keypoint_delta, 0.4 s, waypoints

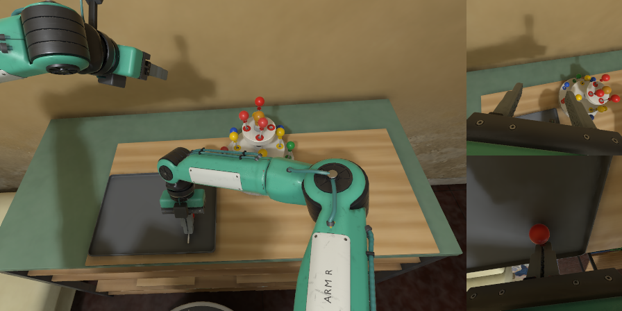R -175 726 239, 0 88 -47, 100 0 0, 2. L -210 358 459, 22 76 61, 94 0 -33, 70. Base. Camera 763, -6 83 55, 100 7 0

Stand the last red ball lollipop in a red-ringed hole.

R587378449501526593491528600 L500500500 B500500500
